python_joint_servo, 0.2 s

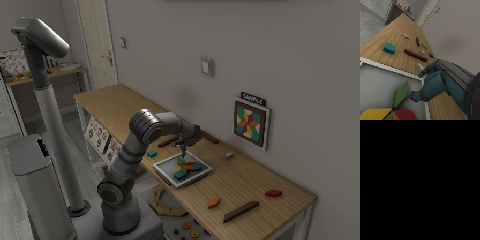R joints 49 25 60 116 35 36 -83, 443 156 64, -5 19 -98, 45 88 14, 28, tips 13 11 104, 12 67 105, 5 37 62. Torso joints 439. Base. Camera -151 -742 764, 49 75 -44, 82 -57 -5
arm.servo_j([0.861, 0.442, 1.047, 2.024, 0.613, 0.623, -1.448])
arm.gripper.move(0.028)
arm.move_thumb(0.013, 0.011, 0.104)
arm.move_index(0.012, 0.067, 0.105)
arm.move_middle(0.005, 0.037, 0.062)
torso.move(0.439)
base.move(0.000, 0.000, 0.000)

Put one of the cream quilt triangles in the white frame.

arm.servo_j([0.621, 0.374, 0.937, 2.015, 0.594, 0.401, -1.176])
